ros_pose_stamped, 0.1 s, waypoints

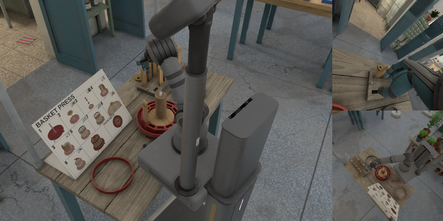R 499 -183 202, -2 0 -100, 91 -41 -2, 28, tips 12 19 104, 18 60 106, 3 59 106. Base. Camera -400 620 1108, 49 -52 -70, -73 -69 0
pose: {position: {x: 0.4995, y: -0.1827, z: 0.2022}, orientation: {x: -0.838, y: -0.545, z: 0.009, w: 0.007}}
gripper: {position: 0.0277}
thumb: {thumb_x: 0.0121, thumb_y: 0.0191, thumb_z: 0.1044}
index: {index_x: 0.0182, index_y: 0.0596, index_z: 0.1057}
middle: {middle_x: 0.0034, middle_y: 0.0593, middle_z: 0.1055}
base: {forward: 0.0000, left: 0.0000, turn_left: 0.000}

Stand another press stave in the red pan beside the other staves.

pose: {position: {x: 0.5189, y: -0.2743, z: 0.1960}, orientation: {x: -0.693, y: -0.721, z: 0.001, w: 0.001}}
gripper: {position: 0.0278}
thumb: {thumb_x: 0.0122, thumb_y: 0.0189, thumb_z: 0.1044}
index: {index_x: 0.0182, index_y: 0.0589, index_z: 0.1056}
middle: {middle_x: 0.0035, middle_y: 0.0585, middle_z: 0.1055}
base: {forward: 0.0005, left: 0.0008, turn_left: 0.000}
